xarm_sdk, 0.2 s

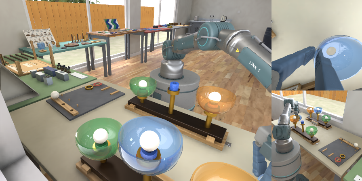R 270 716 60, 0 0 -100, 31 95 0, 6. Base. Camera 737 805 484, -43 -79 -44, -88 47 1
arm.set_servo_cartesian([270.1, 715.8, 59.6, -179.9, 0.2, 161.8])
arm.set_gripper_position(60)
base.move(0.0, 0.0, 0.0)

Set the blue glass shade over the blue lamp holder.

arm.set_servo_cartesian([270.6, 711.8, 100.9, -180.3, 0.2, 161.8])
arm.set_gripper_position(3)
